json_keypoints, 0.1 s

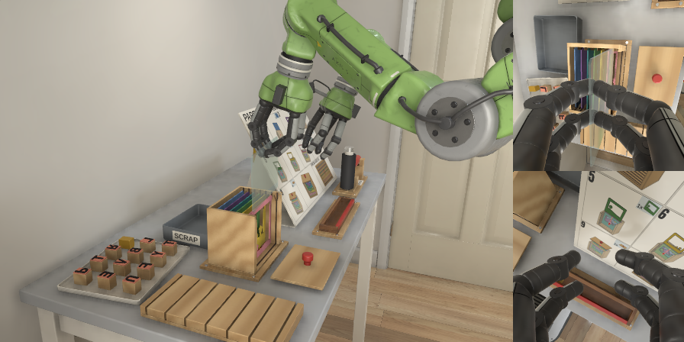R 450 -236 180, 37 21 -91, 49 -87 0, 34, tips 18 -25 147, 18 25 147, -18 25 147, -18 -25 147. L 472 6 231, 29 -10 -95, -96 -1 -29, 0, tips 19 0 142, 18 -9 147, -18 -9 147, -18 2 143. Base. Camera 189 748 427, 37 -88 -29, -92 -39 1
{"right": {"points": [406.0, -261.1, 288.8, 436.9, -212.4, 180.1, 463.4, -259.4, 180.0], "thumb": [18.4, -25.0, 146.7], "index": [18.4, 25.0, 146.7], "middle": [-18.4, 25.0, 146.7], "ring": [-18.4, -24.9, 146.7]}, "left": {"points": [437.6, 18.6, 345.0, 462.5, 6.4, 227.9, 481.6, 6.6, 233.6], "thumb": [18.6, 0.5, 141.9], "index": [18.4, -9.1, 147.1], "middle": [-18.4, -8.5, 146.8], "ring": [-18.4, 2.2, 142.9]}, "base": [0.0, 0.0, 0.000]}

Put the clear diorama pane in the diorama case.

{"right": {"points": [405.9, -261.1, 288.9, 436.5, -212.1, 180.3, 463.3, -259.5, 180.1], "thumb": [18.4, -25.4, 146.3], "index": [18.4, 25.3, 146.8], "middle": [-18.4, 25.3, 146.8], "ring": [-18.4, -25.3, 146.8]}, "left": {"points": [436.9, 21.7, 334.4, 462.0, 9.5, 217.3, 481.1, 9.7, 223.0], "thumb": [18.6, -26.4, 122.9], "index": [18.4, 38.9, 106.0], "middle": [-18.4, 39.3, 107.0], "ring": [-18.4, -36.7, 110.6]}, "base": [0.0, -0.1, 0.000]}
